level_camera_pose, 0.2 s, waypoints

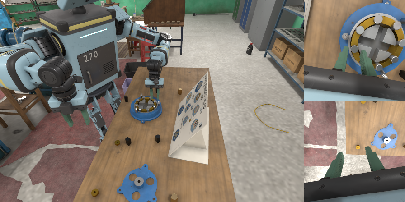R -296 430 444, 0 100 0, 99 0 10, 51. L -22 656 875, -3 98 -21, -99 -1 11, 28. Base. Camera 745, -4 62 79, 100 6 0
R426607361500600500599500510051 L495664469497598479401499511028 B500500500

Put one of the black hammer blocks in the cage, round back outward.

L496659479503598483401500483042
